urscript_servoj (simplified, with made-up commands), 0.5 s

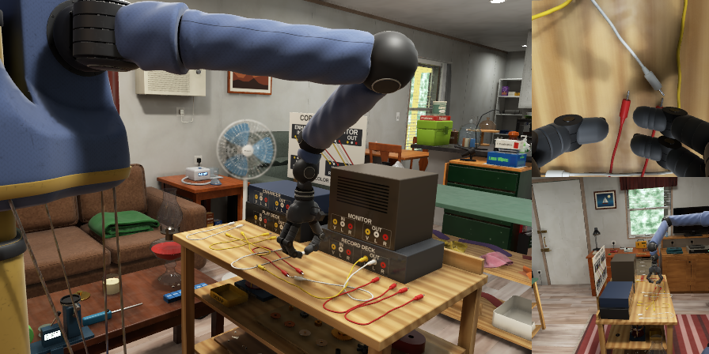R joints 87 57 -116 112 -64 -13 -19, 619 -378 860, 0 0 -100, -95 32 0, 22, tips 0 -23 159, 15 21 160, -15 21 160. Torso joints 836. Base. Camera -413 -1041 1319, 77 61 -18, 62 -78 3
servoj([1.5112, 1.0008, -2.0208, 1.9591, -1.1156, -0.2210, -0.3305])
rq_move(218)
set_thumb([0.000, -0.023, 0.159])
set_index([0.015, 0.021, 0.160])
set_middle([-0.015, 0.021, 0.160])
set_torso([0.836])
set_base([0.000, 0.000, 0.0000])

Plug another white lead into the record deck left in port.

servoj([1.5134, 0.9050, -1.9738, 1.8740, -1.1536, -0.1713, 0.3756])
set_thumb([0.000, -0.024, 0.159])
set_torso([0.821])
set_base([0.000, 0.000, 0.0005])
